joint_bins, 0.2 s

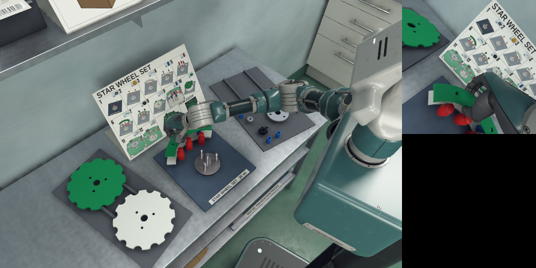R joints 40 35 -60 95 19 -70 57, 584 -114 860, 0 -3 -100, 100 -5 0, 30, tips 12 23 124, 23 68 125, 4 69 125, -10 43 56, -22 42 51. Torso joints 780. Base. Camera 147 420 1812, 31 -51 -80, -85 -53 1

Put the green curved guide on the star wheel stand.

127 128 128 128 127 129 128 41 128 128 128 128 128 128 128 128 128 128 128 128 128 128 128 128 128 128 128
